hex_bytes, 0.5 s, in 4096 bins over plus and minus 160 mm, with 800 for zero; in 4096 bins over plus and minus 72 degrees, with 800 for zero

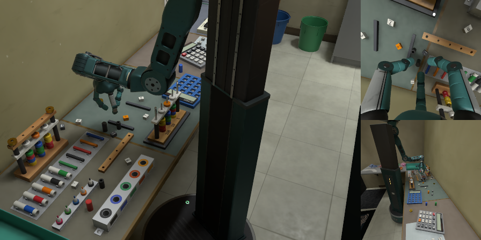R -255 868 1138, 8 100 5, -58 9 -81, 34, tips 0 -25 152, 22 12 153, -22 13 153. Base. Camera 1008, 0 63 77, 100 0 0

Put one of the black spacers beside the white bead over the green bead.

72B713ACF7FC7F9929C5E800800800800800800800800800800800800
